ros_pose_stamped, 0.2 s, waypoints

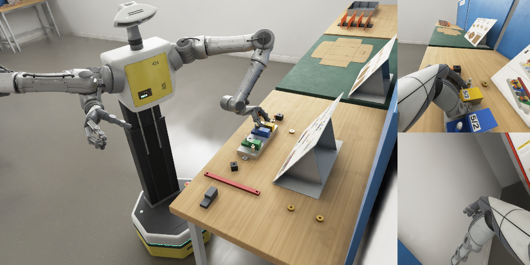R 529 -324 434, 85 42 -31, 48 -86 17, 104, tips 9 -10 133, 25 112 135, 7 113 135, -11 113 131. L 453 437 57, 65 19 -73, 35 -94 6, 30, tips 15 -28 134, 26 -73 135, 7 -74 135, -11 -47 60. Base. Camera 1334 -508 935, -70 43 -57, 58 81 -11
right_pose: {position: {x: 0.5290, y: -0.3240, z: 0.4342}, orientation: {x: -0.767, y: -0.253, z: -0.583, w: 0.080}}
right_gripper: {position: 0.1037}
right_thumb: {thumb_x: 0.0088, thumb_y: -0.0100, thumb_z: 0.1331}
right_index: {index_x: 0.0249, index_y: 0.1122, index_z: 0.1349}
right_middle: {middle_x: 0.0065, middle_y: 0.1127, middle_z: 0.1353}
right_ring: {ring_x: -0.0114, ring_y: 0.1131, ring_z: 0.1313}
left_pose: {position: {x: 0.4534, y: 0.4373, z: 0.0571}, orientation: {x: -0.914, y: -0.175, z: -0.365, w: 0.035}}
left_gripper: {position: 0.0295}
left_thumb: {thumb_x: 0.0149, thumb_y: -0.0279, thumb_z: 0.1338}
left_index: {index_x: 0.0256, index_y: -0.0731, index_z: 0.1355}
left_middle: {middle_x: 0.0072, middle_y: -0.0741, middle_z: 0.1353}
left_ring: {ring_x: -0.0112, ring_y: -0.0465, ring_z: 0.0600}
base: {forward: 0.0000, left: 0.0000, turn_left: 0.000}

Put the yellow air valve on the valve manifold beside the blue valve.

right_pose: {position: {x: 0.5292, y: -0.3241, z: 0.4340}, orientation: {x: -0.767, y: -0.253, z: -0.583, w: 0.080}}
left_pose: {position: {x: 0.4538, y: 0.4368, z: 0.0569}, orientation: {x: -0.914, y: -0.174, z: -0.364, w: 0.036}}
left_gripper: {position: 0.0321}
left_thumb: {thumb_x: 0.0149, thumb_y: -0.0260, thumb_z: 0.1338}
left_index: {index_x: 0.0256, index_y: -0.0754, index_z: 0.1354}
left_middle: {middle_x: 0.0072, middle_y: -0.0748, middle_z: 0.1353}
left_ring: {ring_x: -0.0112, ring_y: -0.0460, ring_z: 0.0602}
